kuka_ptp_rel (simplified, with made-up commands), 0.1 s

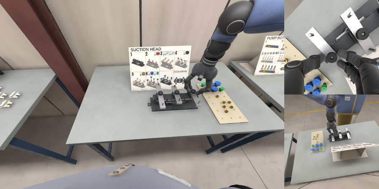R joints 125 45 -119 128 -73 17 110, 601 -230 129, 0 0 -100, 51 86 0, 30, tips 0 -27 177, 15 25 178, -15 25 178. Torso joints 615. Base. Camera 132 6 577, 65 11 -75, 16 -99 0

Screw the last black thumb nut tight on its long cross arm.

PTP_REL {A1 0.17, A2 -0.18, A3 -0.13, A4 -0.02, A5 0.00, A6 0.01, A7 -10.39}
GRIP(30.1)
